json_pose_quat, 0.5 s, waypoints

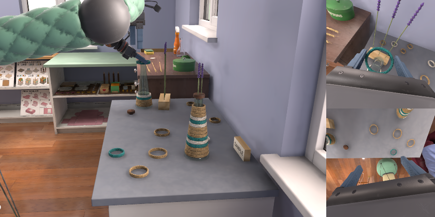R 740 -2 414, 0 0 -100, 0 -100 0, 110. L 878 423 266, 82 -6 -57, -7 -100 0, 78. Base. Camera 462 -1205 574, 29 90 -33, 95 -31 0
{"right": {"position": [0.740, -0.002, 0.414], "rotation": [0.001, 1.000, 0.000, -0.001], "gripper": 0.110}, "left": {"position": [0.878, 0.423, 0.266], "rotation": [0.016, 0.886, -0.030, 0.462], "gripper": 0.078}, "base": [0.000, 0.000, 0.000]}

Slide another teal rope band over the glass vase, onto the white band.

{"right": {"position": [0.740, -0.002, 0.413]}, "left": {"position": [0.877, 0.424, 0.169], "gripper": 0.068}}
